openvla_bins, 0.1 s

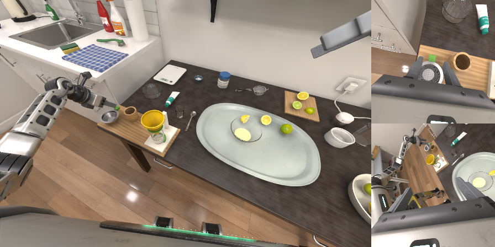R 231 -128 220, -71 26 66, 60 -28 75, 110. L -380 -99 662, 26 12 96, 89 35 -28, 50. Base. Head 6 52. Camera 566, 0 -61 -79

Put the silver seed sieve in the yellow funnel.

128 128 128 128 128 128 255 130 131 138 128 128 128 115 128 128 128 128 128
